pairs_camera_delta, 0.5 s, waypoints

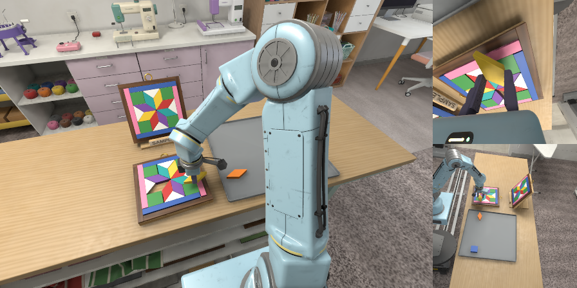R -73 116 677, 1 71 71, 13 70 -70, 33. Base. Head -17 45. Camera 1506, 0 -71 -71

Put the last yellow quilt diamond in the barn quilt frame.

position x=-115 y=+19 z=+3 rotation rx=-0.1 ry=-8.4 rz=-7.8 grip=-10 | base forward=+0 left=+0 turn_left=+0.0
